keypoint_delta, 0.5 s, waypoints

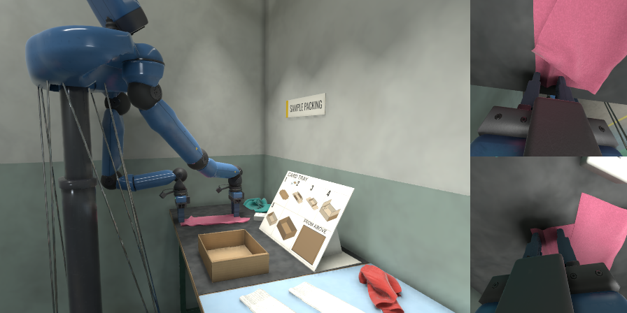R -2 448 1459, 0 100 0, 29 0 -96, 31. L -274 448 1376, 0 100 0, 29 0 -96, 31. Base. Camera 462, 0 10 100, 100 1 0

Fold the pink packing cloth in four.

R500501500502501495499501504 L501502500497501505500500495 B500500500
